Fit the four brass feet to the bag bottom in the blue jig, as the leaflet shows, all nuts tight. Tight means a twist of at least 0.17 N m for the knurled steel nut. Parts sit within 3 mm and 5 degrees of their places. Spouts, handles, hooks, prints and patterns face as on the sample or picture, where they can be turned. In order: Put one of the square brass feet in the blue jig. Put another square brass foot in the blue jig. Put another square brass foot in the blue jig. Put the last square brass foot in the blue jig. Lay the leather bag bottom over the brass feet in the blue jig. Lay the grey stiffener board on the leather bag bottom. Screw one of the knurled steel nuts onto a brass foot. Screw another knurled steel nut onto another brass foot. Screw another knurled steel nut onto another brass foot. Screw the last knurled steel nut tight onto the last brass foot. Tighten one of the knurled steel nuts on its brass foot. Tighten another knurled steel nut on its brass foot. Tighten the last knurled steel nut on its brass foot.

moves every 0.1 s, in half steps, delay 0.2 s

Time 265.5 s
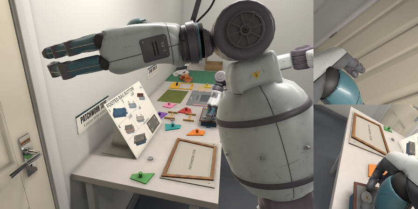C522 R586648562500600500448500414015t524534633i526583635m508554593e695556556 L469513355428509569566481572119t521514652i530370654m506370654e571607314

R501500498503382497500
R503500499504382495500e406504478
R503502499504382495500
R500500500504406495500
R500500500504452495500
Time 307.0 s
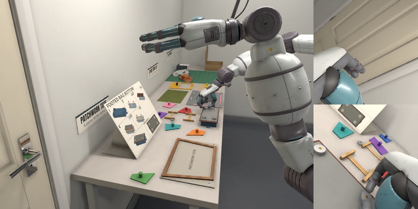C522 R583648603501600500400501501008t524538633i527576635m509556579e710543618 L504513417428509569566481572119t521514652i530370654m506370654e606607376

R501504498502552501500
R501504498502564501500e484516496
R501504498502574501500
R501504498503584499500e451514489
R501504498503600499500
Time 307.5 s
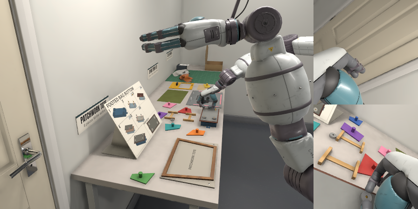C522 R584648603500600499413501549008t524538633i527576635m509556579e710547618 L504513417428509569566481572119t521514652i530370654m506370654e607607376

R501504498503612499500e406522472
R499504497503618497500
R499504497503618497500e388526456
R500506496501618496500
R500504496501618496500e400536448
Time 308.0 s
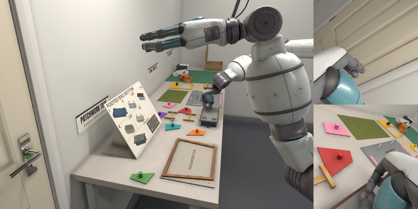C522 R584648603499600499488501599008t524538633i527576635m509556579e693552613 L504513417428509568566481572119t521514652i530370654m506370654e607607376

R500504496500620496500
R499504497501598496500e430532455
R499506497502552494500
R498504499501516496500
R499504502
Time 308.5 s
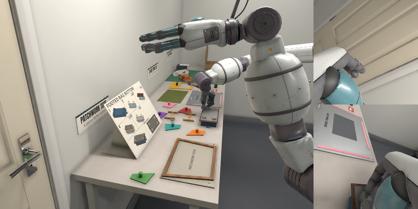C522 R584647602499600501574500567008t524538633i527576635m509556579e672560601 L503513417428510569566481572119t521514652i530370654m506370654e606607376

hold
Rt501504499i500497499
Rt500501500i500499500
R497504501498496499500t500499500i500501500
R497504503498488499500
R499502504500462500500t501498500i500501500
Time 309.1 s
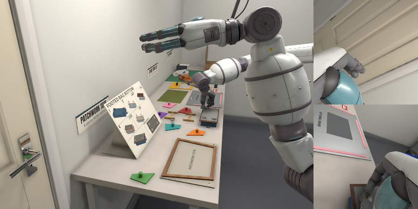C522 R584647602500600501576499565008t523537633i527576635m509556579e670561600 L504513417428509569566481572119t521514652i530370654m506370654e606607376

R499500504500424500500i500501500e544474530
R501498503500396500500t500495501i499504500
R501498503500384500500t500495500e584462548
R501498503499380502500t500498500i500504500m500499502
R499496502499380502500t500501500i500502500m500499507e605468545
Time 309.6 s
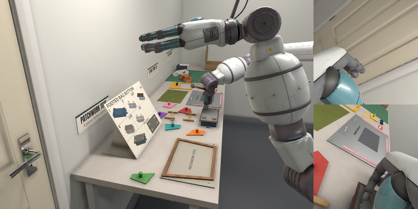C522 R584648603501600501527499596015t524533633i526580635m509556579e677556605 L503513417428509569566481572119t521514652i530370654m506370654e606607376

R499498502499382502500t500502500m500498509
R497498501497386501500m500499509e597474532
R497500501497394503500t500501500m500500506
R497496501497408503500m500500504
R499498502499422504500e541482510
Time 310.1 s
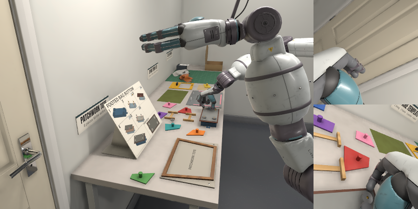C522 R584648603503600501430501572015t524533633i526582635m509554590e701549615 L504513417428509569566481572119t521514652i530370654m506370654e606607376

R497498501497430503500m500500501
R496498500497440503500e507474503
R497500501497450501500
R497498501497456501500
R497500501498458499500
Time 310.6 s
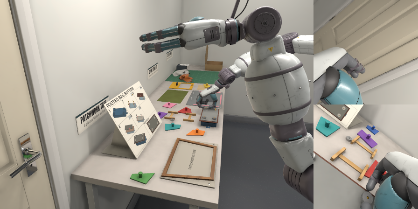C522 R583648603501600501401501515014t524534633i526582635m509554592e710544618 L504513417428509569566481572119t521514652i530370654m506370654e606607376

R497498501500458500500
R497500501500456500500
R498500499498454499500e499530497
R498500499498452499500
R500502500498450499500
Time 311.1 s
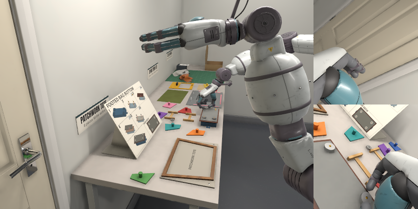C522 R583648603501600501403502476014t524534633i526582635m509554592e709543618 L503513417428509569566481572119t521514652i530370654m506370654e606607377

R499500497497450501500
R499500497500444500500
R499502497500430500500e446526483
R499502497500418500500
R499502497501404498500
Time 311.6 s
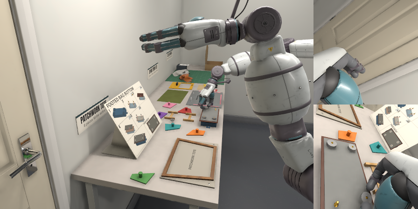C522 R583648602501600500425501434014t524534633i526582635m509554592e705552616 L504513417428509569566481572119t521514652i530370654m506370654e606607376

R499504497501392496500e381522453
R498502495501384496500
R500500496503382497500e370506436
R501500496503380497500
R503498499503380497500e396494436
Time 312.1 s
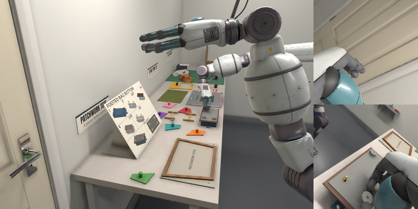C522 R583648602499600499508499400014t524534633i526582635m509554592e681558607 L503513417428510568566481572119t521514652i530370654m506370654e606607377

R504502500504382495500
R501498503506386496500e443478460
R501500503506420496500
R499498502505464498500
hold
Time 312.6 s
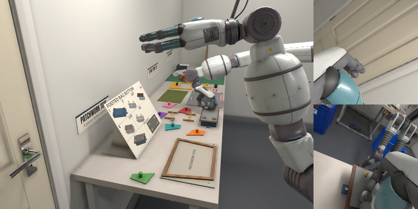C522 R583648601500600498589499455014t524534633i526582635m509554592e659557593 L503513417428510569566481572119t521514652i530370654m506370654e606607377

hold
R501500503503500499500
hold
Rt500503500i500498500
Rt500505500i500495500
